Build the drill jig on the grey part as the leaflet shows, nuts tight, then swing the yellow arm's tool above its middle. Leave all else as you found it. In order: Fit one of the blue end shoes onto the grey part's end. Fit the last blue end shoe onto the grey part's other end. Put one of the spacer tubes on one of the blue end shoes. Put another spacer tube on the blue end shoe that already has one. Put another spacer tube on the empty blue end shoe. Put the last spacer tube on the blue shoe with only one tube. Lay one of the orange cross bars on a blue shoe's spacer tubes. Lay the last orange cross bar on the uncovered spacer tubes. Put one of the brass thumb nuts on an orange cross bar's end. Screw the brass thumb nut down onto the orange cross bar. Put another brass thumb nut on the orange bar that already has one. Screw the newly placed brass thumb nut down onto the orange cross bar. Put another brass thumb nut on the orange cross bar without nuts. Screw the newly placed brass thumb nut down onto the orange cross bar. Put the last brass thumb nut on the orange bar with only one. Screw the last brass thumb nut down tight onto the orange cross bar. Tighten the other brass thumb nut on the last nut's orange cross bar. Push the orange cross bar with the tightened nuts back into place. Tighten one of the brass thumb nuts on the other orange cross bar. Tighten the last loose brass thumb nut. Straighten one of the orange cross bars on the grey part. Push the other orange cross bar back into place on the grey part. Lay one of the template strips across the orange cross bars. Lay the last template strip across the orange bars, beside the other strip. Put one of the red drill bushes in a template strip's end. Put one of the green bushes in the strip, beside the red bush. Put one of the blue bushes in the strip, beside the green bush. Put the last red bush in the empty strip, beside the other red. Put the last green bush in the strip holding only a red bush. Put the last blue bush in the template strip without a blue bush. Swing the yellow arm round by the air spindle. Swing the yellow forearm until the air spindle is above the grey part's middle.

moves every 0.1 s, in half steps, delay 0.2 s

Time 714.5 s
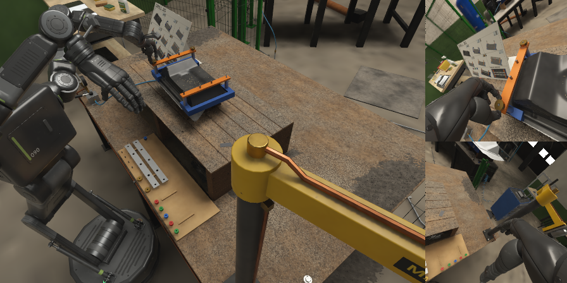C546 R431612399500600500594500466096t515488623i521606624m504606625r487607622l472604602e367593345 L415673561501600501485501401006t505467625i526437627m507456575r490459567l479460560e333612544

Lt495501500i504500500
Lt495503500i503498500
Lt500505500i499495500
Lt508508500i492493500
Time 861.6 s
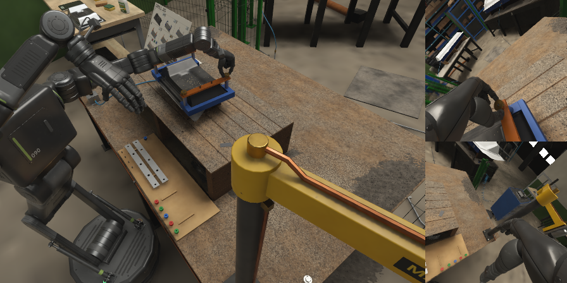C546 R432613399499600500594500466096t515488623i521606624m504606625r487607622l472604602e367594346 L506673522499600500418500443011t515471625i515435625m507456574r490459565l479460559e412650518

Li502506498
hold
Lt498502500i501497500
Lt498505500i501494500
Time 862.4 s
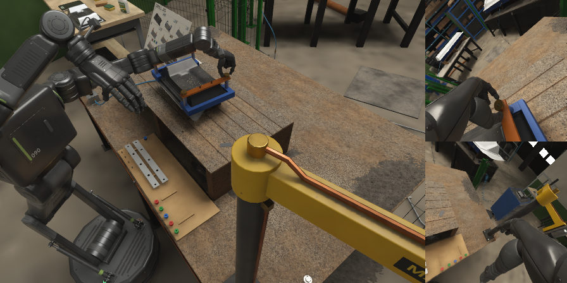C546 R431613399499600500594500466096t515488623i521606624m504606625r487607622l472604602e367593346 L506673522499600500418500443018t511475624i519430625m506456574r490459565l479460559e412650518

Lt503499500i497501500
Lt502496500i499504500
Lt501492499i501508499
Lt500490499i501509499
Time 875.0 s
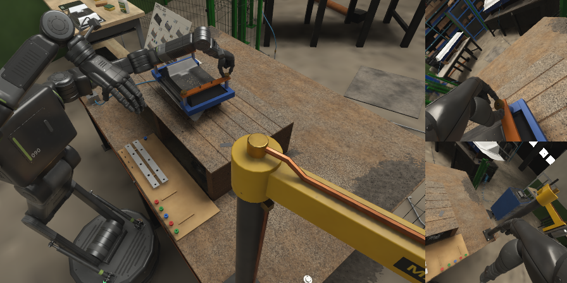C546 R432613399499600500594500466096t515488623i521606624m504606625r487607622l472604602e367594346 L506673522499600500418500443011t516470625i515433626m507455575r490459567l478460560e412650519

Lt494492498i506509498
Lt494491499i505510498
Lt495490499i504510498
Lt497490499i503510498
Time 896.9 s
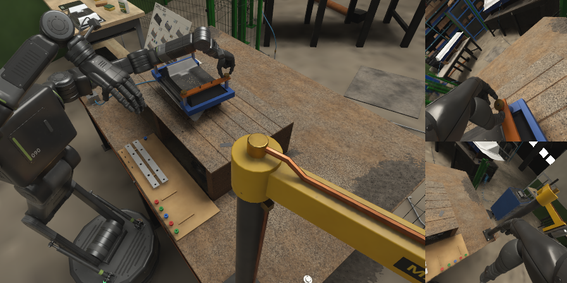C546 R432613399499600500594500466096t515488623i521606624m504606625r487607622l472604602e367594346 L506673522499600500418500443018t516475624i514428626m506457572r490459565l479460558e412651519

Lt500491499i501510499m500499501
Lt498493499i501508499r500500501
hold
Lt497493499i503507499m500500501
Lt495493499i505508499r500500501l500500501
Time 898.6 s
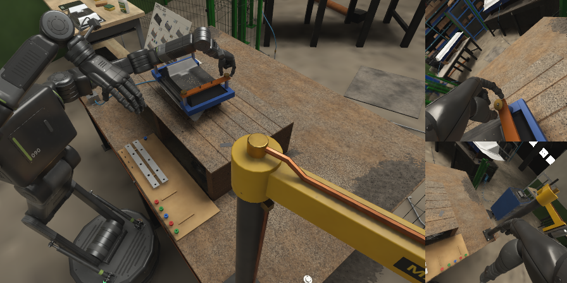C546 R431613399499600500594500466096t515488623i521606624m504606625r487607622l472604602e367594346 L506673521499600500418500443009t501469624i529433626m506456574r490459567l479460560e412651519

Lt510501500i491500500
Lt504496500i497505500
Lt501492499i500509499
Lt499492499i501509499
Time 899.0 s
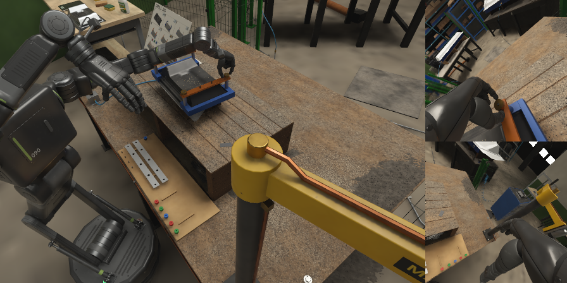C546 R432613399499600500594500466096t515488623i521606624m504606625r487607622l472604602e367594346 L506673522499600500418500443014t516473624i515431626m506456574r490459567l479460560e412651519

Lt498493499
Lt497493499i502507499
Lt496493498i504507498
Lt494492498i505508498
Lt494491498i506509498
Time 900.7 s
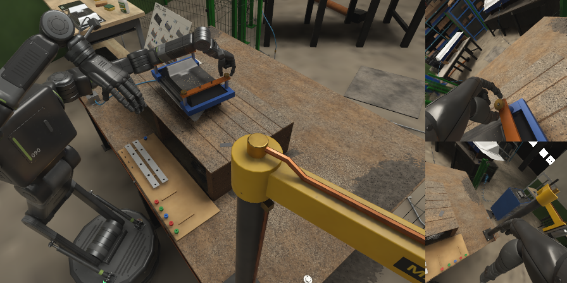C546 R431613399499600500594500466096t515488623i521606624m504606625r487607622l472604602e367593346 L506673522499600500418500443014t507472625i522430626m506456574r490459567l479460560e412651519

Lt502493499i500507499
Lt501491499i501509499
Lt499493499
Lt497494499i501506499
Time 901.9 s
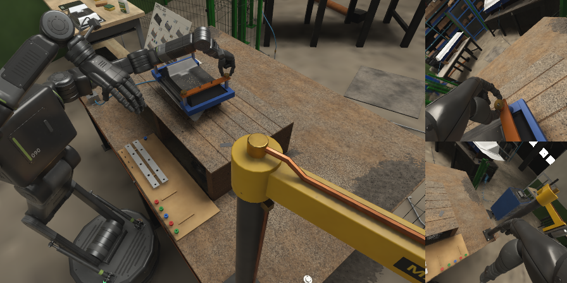C546 R432613399499600500594500466096t515488623i521606624m504606625r487607622l472604602e367594346 L506673522499600500418500443004t504465625i527438626m506456574r490459567l479460560e412651519

Lt494502500i504499500
L496498499t495503500i503498500
Lt501506500i498494500
Lt510508500i491492500
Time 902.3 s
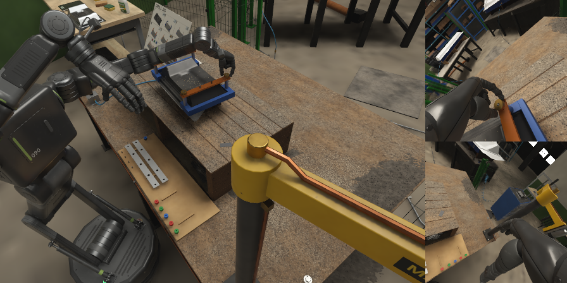C546 R432613399499600500594500466096t515488623i521606624m504606625r487607622l472604602e367594346 L506673522499600500418500443004t497466624i532438626m506456574r490459567l479460560e412651519

Lt516508500i485492500
Lt515506499i486496500
Lt509500499i492501500
Lt504494499i498507499
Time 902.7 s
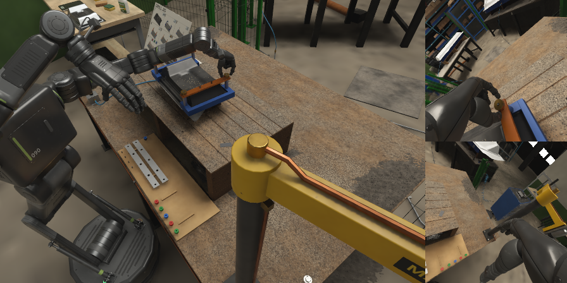C546 R432613399499600500594500466096t515488623i521606624m504606625r487607622l472604602e367593346 L506673522499600500418500443017t513474625i517429626m506456574r490459567l479460560e412651519

Lt501491499i501510499
Lt499492499i501508499
Lt498494499
Lt497494499i503506499
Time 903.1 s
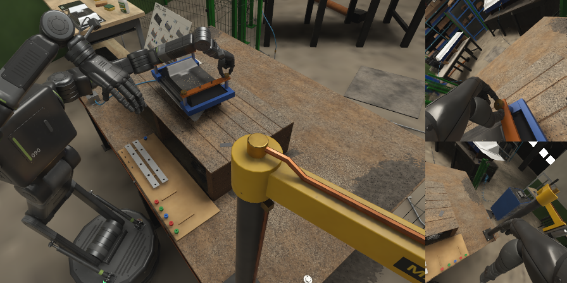C546 R431613399499600500594500466096t515488623i521606624m504606625r487607622l472604602e367594346 L506673522499600500418500443010t516470624i515434626m506456574r490459567l479460560e412651519

Lt495494499i504507499
Lt494493499i506508498
Lt494491499i506508498
Lt494490499i505509498
Lt496490499i504510498
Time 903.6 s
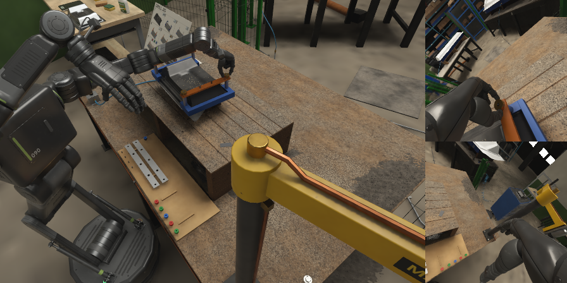C546 R432613399499600500594500466096t515488623i521606624m504606625r487607622l472604602e367594346 L506673522499600500418500443009t510469625i521434626m506456574r490459567l479460560e412651519

Lt497490499
Lt496498500i503503500
Lt495501500i504500500
Lt495503500i504499500
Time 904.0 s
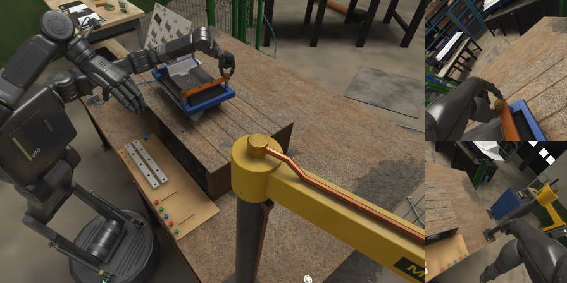C546 R432613399499600500594500466096t515488623i521606624m504606625r487607622l472604602e367594346 L506673522499600500418500443002t502464625i528438626m506456574r490459567l479460560e412651519

Lt499504500i501496500
Lt507507500i494493500
Lt514508500i487492500
Lt516507500i485494500
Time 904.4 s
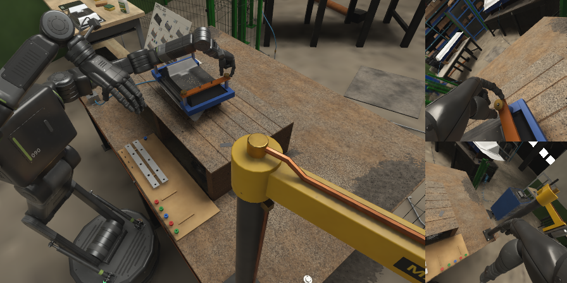C546 R431613399499600500594500466096t515488623i521606624m504606625r487607622l472604602e367593346 L506673522499600500418500443006t498467625i531436626m506456574r490459567l479460560e412651519

Lt511502499i490499500
Lt505497499i495504499
Lt502492499i500509499
Lt501491499i501509499
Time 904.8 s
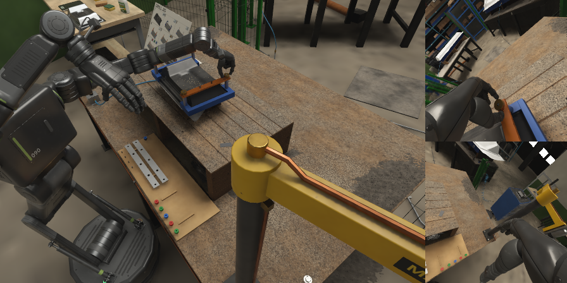C546 R432613399499600500594500466096t515488623i521606624m504606625r487607622l472604602e367594346 L506673522499600500418500443016t516473624i515429626m506456574r490459567l479460560e412651519

Lt498494499
Lt497494499i501506499
Lt496494498i503507498
Lt494493498i505507498
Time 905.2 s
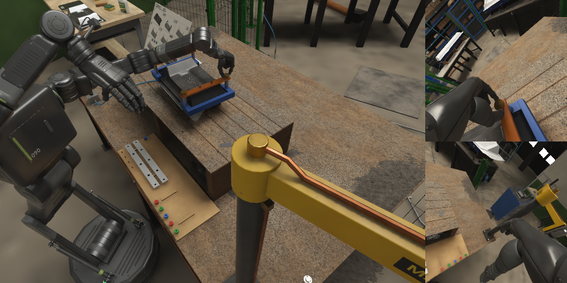C546 R431613399499600500594500466096t515488623i521606624m504606625r487607622l472604602e367594346 L506673522499600500418500443010t515470624i515434626m506456574r490459567l479460560e412651519

Lt493492498i506508498
Lt494491499i506509499
Lt495490499i505510498
Lt497490499i503510498
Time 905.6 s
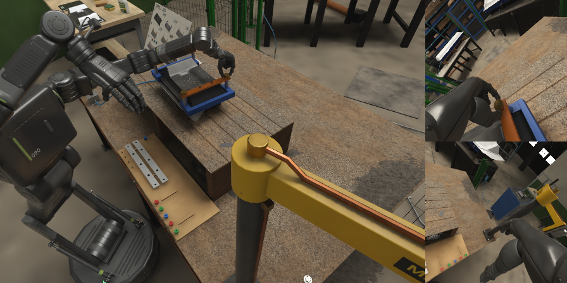C546 R432613399499600500594500466096t515488623i521606624m504606625r487607622l472604602e367594346 L506673522499600500418500443007t507468624i523435626m506456574r490459567l479460560e412651519

Lt498491499i501509498
Lt496499500i503501500
Lt494502500i504499500
Lt497504500i503497500
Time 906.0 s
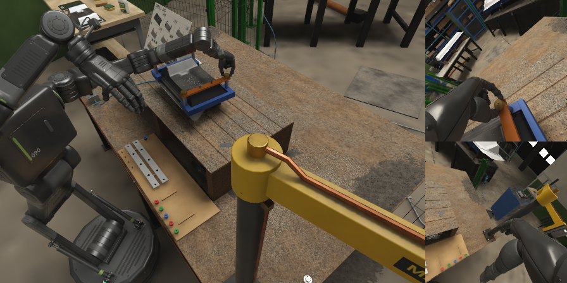C546 R432613399499600500594500466096t515488623i521606624m504606625r487607622l472604602e367593346 L506673522499600500418500443001t501463624i529439626m506456574r490459567l479460560e412651519

Lt503507500i497494500
Lt511509500i489492500
Lt516508500i485493500
Lt514504500i488497500
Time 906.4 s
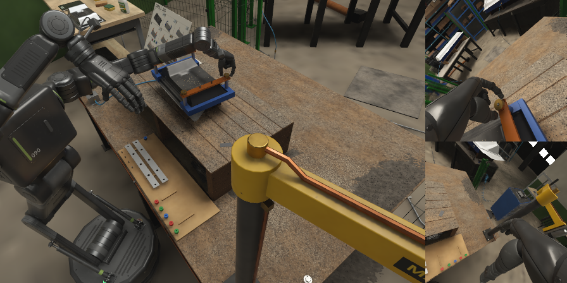C546 R431613399499600500594500466096t515488623i521606624m504606625r487607622l472604602e367593346 L506673522499600500418500443011t503470624i527432626m506456574r490459567l479460560e412651519

Lt508498500i494502500
Lt503493499i499507499
Lt500491499i500509499
Lt498493499i500508499
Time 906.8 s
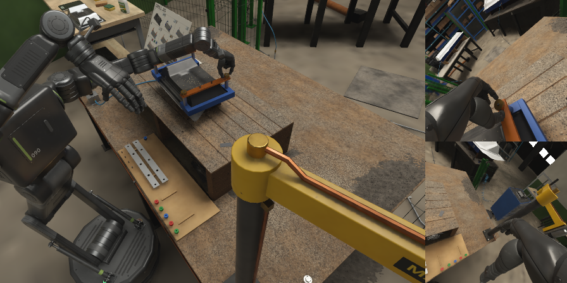C546 R432613399499600500594500466096t515488623i521606624m504606625r487607622l472604602e367594346 L506673522499600500418500443012t516471624i515432626m506456574r490459567l479460560e412651519

Li501507499
Lt497494498i503507498
Lt495493498i504507498
Lt494492498i506507498
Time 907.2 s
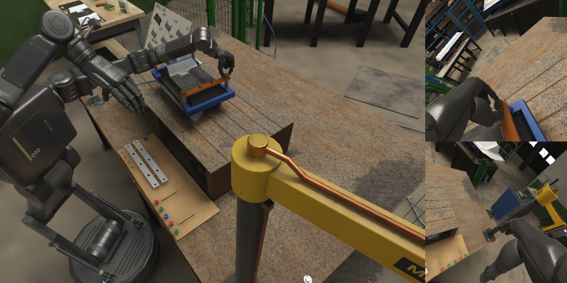C546 R432613399499600500594500466096t515488623i521606624m504606625r487607622l472604602e367594346 L506673522499600500418500443010t515470624i516434626m506456574r490459567l479460560e412651519

Lt493491499i506508499
Lt494490499i505509498
Lt496490499i504510498
Lt498491499i502510498
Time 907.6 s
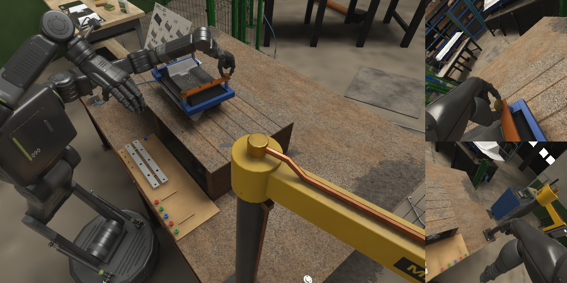C546 R432613399499600500594500466096t515488623i521606624m504606625r487607622l472604602e367593346 L506673522499600500418500443006t506467624i524436626m506456574r490459567l479460560e412651519

Lt496498500i503503500
Lt495501500i504500500
Lt495503500i503498500
Lt500506500i499495500
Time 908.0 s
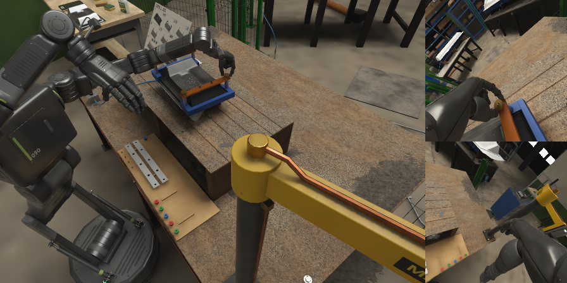C546 R432613399499600500594500466096t515488623i521606624m504606625r487607622l472604602e367593346 L506673522499600500418500443002t500464624i530439626m506456574r490459567l479460560e412651519

Lt508508500i492492500
Lt515508500i486492500
Lt516506500i486495500
Lt510501500i491500500
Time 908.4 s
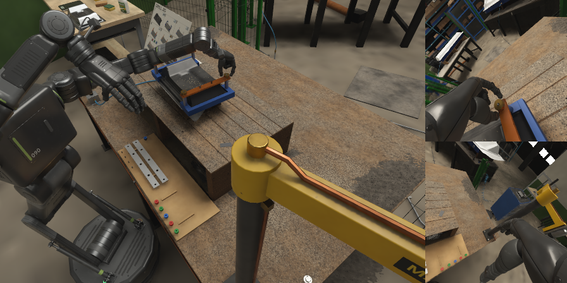C546 R431613399499600500594500466096t515488623i521606624m504606625r487607622l472604602e367593346 L506673522499600500418500443014t506472625i523430626m506456574r490459567l479460560e412651519

Lt504495499i497506499
Lt501491499i500509499
Lt499492499i501509499
hold
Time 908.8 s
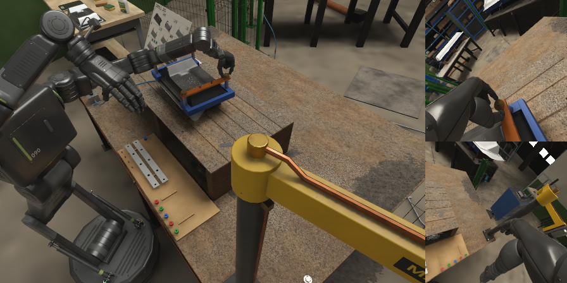C546 R432613399499600500594500466096t515488623i521606624m504606625r487607622l472604602e367594346 L506673522499600500418500443011t516471624i515433625m506456574r490459567l479460560e412651519

Lt498494499
Lt498494498i502506498
Lt497494498i503506498
Lt497494498i504507498
Lt496493499
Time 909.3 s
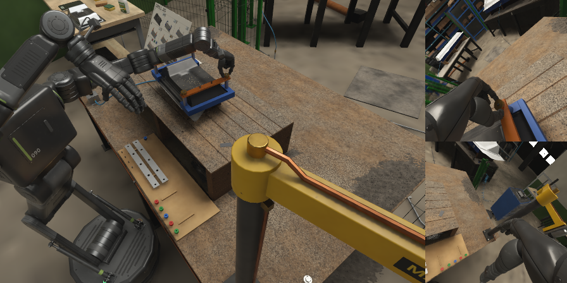C546 R432613399499600500594500466096t515488623i521606624m504606625r487607622l472604602e367594346 L506673522499600500418500443010t514470624i516434625m506456574r490459567l479460560e412651519

Lt496493499i503507499
hold
Lt497500500i502501500
Lt498502500i502498500
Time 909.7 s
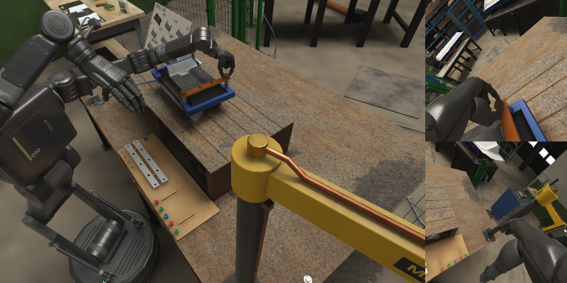C546 R432613399499600500594500466096t515488623i521606624m504606625r487607622l472604602e367593346 L506673522499600500418500443009t510469625i520434626m506456574r490459567l479460560e412651519

Lt497505500i502496500
Lt499504500
Lt503504500i498497500
Lt507502500i494498500
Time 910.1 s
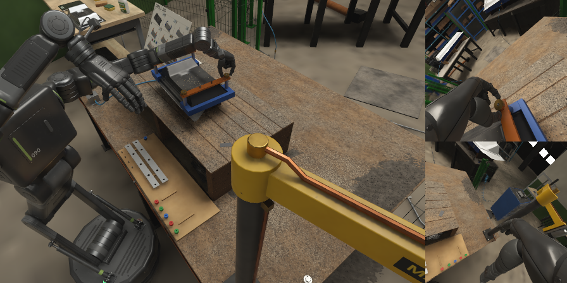C546 R432613399499600500594500466096t515488623i521606624m504606625r487607622l472604602e367594346 L506673522499600500418500443015t507473625i523431626m506456574r490459567l479460560e412651519

Lt508501500i492499500
Lt506499500i495501500
Lt503496499i498504499
Lt501492499i500508499
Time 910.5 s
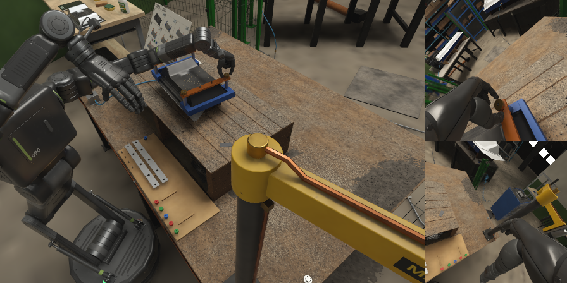C546 R432613399499600500594500466096t515488623i521606624m504606625r487607622l472604602e367594346 L506673522499600500418500443017t515475625i515429626m506456574r490459567l479460560e412651519

Lt501491499i501509499
Lt499493499
Li501507499
hold
Lt498494498
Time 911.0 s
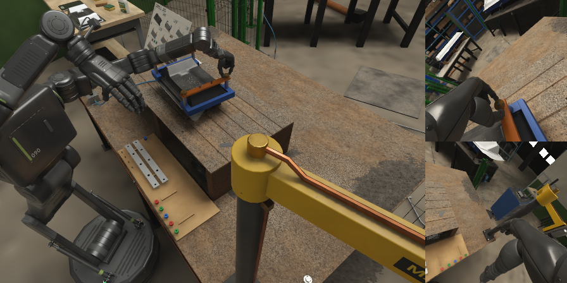C546 R431613399499600500594500466096t515488623i521606624m504606625r487607622l472604602e367594346 L506673522499600500418500443011t516471625i515433626m506456574r490459567l479460560e412651519

hold
Li502507498
L496498499t498493499
hold
hold
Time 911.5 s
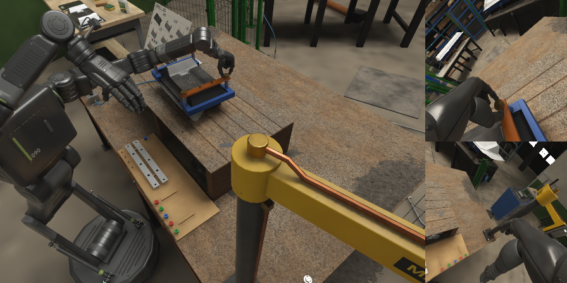C546 R432613399499600500594500466096t515488623i521606624m504606625r487607622l472604602e367594346 L506673522499600500418500443011t514471624i516434626m506456574r490459567l479460560e412651519

Lt500501500i501499500
Lt499504500i501496500
Li501496500
Lt500503500i499497500
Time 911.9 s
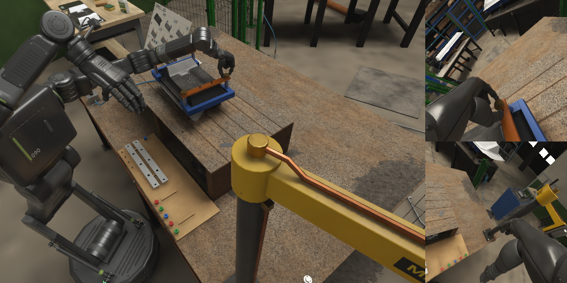C546 R431613399499600500594500466096t515488623i521606624m504606625r487607622l472604602e367594346 L506674522499600500418500443014t513472625i517431626m506456574r490459567l479460560e412651519

Lt502502499i498499500
Lt503501499i497499500
Lt503500500
Lt502497500i500503500
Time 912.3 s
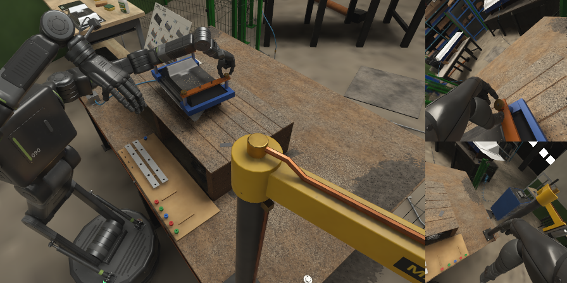C546 R432613399499600500594500466096t515488623i521606624m504606625r487607622l472604602e367594346 L506674522499600500418500443018t515475624i515428626m506456574r490459567l479460560e411651519

Lt501493500i501507500
Lt500491499i501510499
Lt499492499i501508499
hold
hold
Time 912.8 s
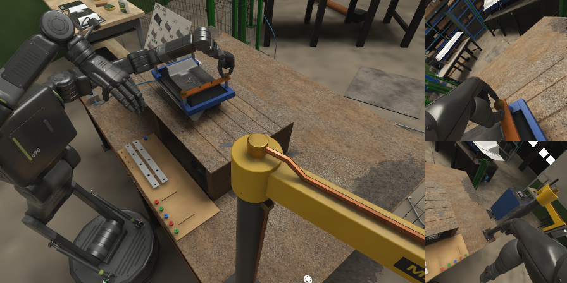C546 R431613399499600500594500466096t515488623i521606624m504606625r487607622l472604602e367594346 L506674522499600500418500443011t516470624i515433626m506456574r490459567l479460560e411651519

Lt499494499
Lt498494499
hold
hold
Lt499494498
